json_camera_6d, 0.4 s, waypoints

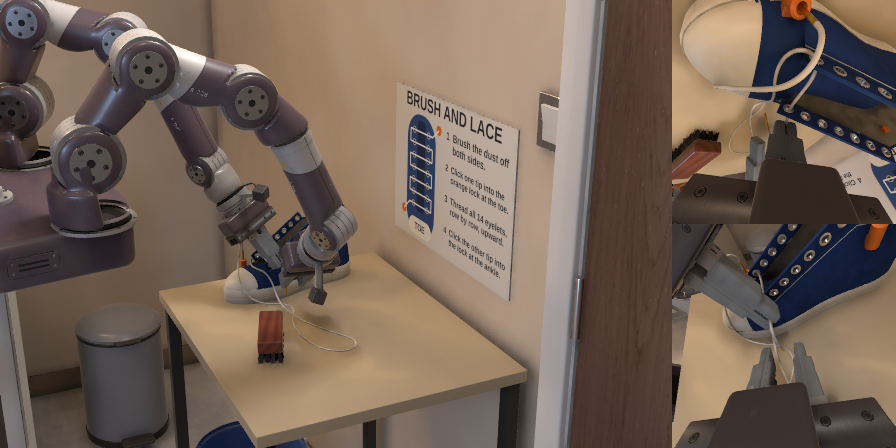R -81 101 1788, -34 43 84, 91 -6 40, 24. L -113 70 1826, 57 80 19, 67 -58 47, 1. Base. Camera 782, -1 -94 -35
{"right": {"position": [-0.081, 0.101, 1.788], "rotation": [-0.224, -0.903, 0.367, 0.913, -0.062, 0.404], "gripper": 0.024}, "left": {"position": [-0.113, 0.070, 1.826], "rotation": [-0.481, 0.141, 0.865, 0.667, -0.582, 0.466], "gripper": 0.001}, "base": [0.000, 0.000, 0.000]}

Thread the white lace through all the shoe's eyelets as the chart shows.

{"right": {"position": [-0.085, 0.102, 1.797], "rotation": [-0.171, -0.916, 0.363, 0.930, -0.028, 0.367], "gripper": 0.024}, "left": {"position": [-0.113, 0.070, 1.825], "rotation": [-0.481, 0.141, 0.865, 0.667, -0.582, 0.466], "gripper": 0.000}, "base": [0.000, 0.000, 0.000]}
